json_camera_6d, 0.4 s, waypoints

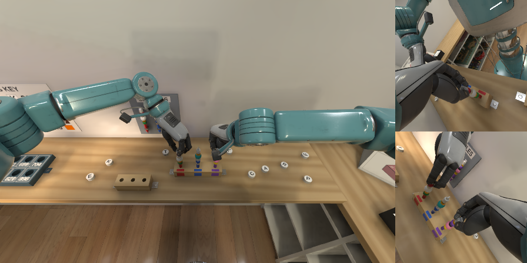R 67 66 511, 0 71 71, -35 -66 66, 4, tips 13 38 123, 24 55 125, 6 59 125. L -66 61 514, 0 71 71, -86 -35 36, 5, tips 16 -36 124, 25 -57 126, 7 -57 125. Base. Head 0 45. Camera 547, 0 -71 -71
{"right": {"position": [0.067, 0.066, 0.511], "rotation": [-0.938, 0.247, -0.245, -0.348, -0.662, 0.664], "gripper": 0.004, "thumb": [0.013, 0.038, 0.123], "index": [0.024, 0.055, 0.125], "middle": [0.006, 0.059, 0.125]}, "left": {"position": [-0.066, 0.061, 0.514], "rotation": [-0.503, 0.612, -0.611, -0.864, -0.353, 0.358], "gripper": 0.005, "thumb": [0.016, -0.036, 0.124], "index": [0.025, -0.057, 0.126], "middle": [0.007, -0.057, 0.125]}, "base": [0.000, 0.000, 0.000], "head": [0.000, 0.785]}

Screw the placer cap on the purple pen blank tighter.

{"right": {"position": [0.067, 0.064, 0.511], "rotation": [-0.967, 0.182, -0.179, -0.255, -0.685, 0.683], "gripper": 0.000, "thumb": [0.020, 0.051, 0.118], "index": [0.023, 0.049, 0.122], "middle": [0.006, 0.050, 0.121]}, "left": {"position": [-0.067, 0.061, 0.513], "rotation": [-0.577, 0.577, -0.578, -0.817, -0.409, 0.407], "gripper": 0.000, "thumb": [0.014, -0.045, 0.121], "index": [0.023, -0.051, 0.124], "middle": [0.006, -0.055, 0.124]}, "base": [0.000, 0.000, 0.000], "head": [0.000, 0.785]}
